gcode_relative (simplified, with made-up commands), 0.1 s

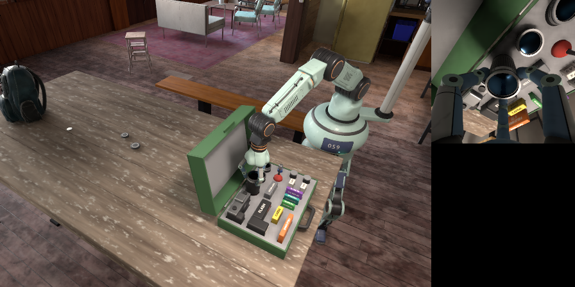R 489 -383 126, 0 -1 -100, 5 100 -1, 52, tips 0 -33 146, 29 16 146, -30 17 146. Base. Camera 1336 -347 921, -78 -18 -60, -24 97 1

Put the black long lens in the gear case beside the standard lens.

G91 G1 X0.1 Y-0.1 Z-2.4 A0.0 B0.0 C0.0 S36.7
